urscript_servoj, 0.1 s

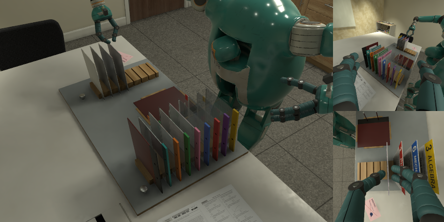R joints 43 108 -42 88 137 -80 0, 379 -482 254, 3 46 -89, 99 -13 -4, 12, tips 0 -15 145, 12 14 147, -12 14 146. L joints 113 136 -108 120 -7 60 -172, 328 334 403, 40 -87 -27, -89 -44 9, 126, tips 0 75 145, 12 -74 147, -12 -74 147. Torso joints 467. Base. Camera 992 632 947, -48 -57 -67, -76 65 0
servoj([0.7473, 1.8886, -0.7346, 1.5275, 2.3841, -1.4023, 0.0001]) # right
rq_move(231) # right
set_thumb([0.000, -0.015, 0.145]) # right
set_index([0.012, 0.014, 0.147]) # right
set_middle([-0.012, 0.014, 0.146]) # right
servoj([1.9767, 2.3750, -1.8785, 2.1009, -0.1209, 1.0467, -2.9979]) # left
rq_move(0) # left
set_thumb([0.000, 0.075, 0.145]) # left
set_index([0.012, -0.074, 0.147]) # left
set_middle([-0.012, -0.074, 0.147]) # left
set_torso([0.467])
set_base([0.000, 0.000, 0.0000])

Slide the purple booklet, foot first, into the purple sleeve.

servoj([0.7194, 1.8805, -0.7520, 1.5402, 2.3842, -1.3580, -0.0205]) # right
rq_move(230) # right
set_middle([-0.012, 0.013, 0.146]) # right
